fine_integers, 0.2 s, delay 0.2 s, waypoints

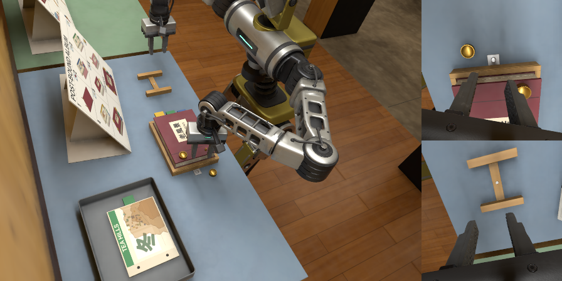R 308 -240 142, 0 0 -100, 100 -6 0, 39. L 359 214 91, 0 0 -100, 93 -38 0, 38. Base. Camera 759 708 906, -42 -49 -76, -86 49 16
30772,-23952,14152,-22885,-21501,25,3928,35911,21358,9097,26040,17514,41,3780,0,0,0

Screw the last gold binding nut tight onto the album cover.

30795,-23912,14137,-22828,-21570,31,3844,32599,23958,8918,23398,21008,7,4080,-70,0,0
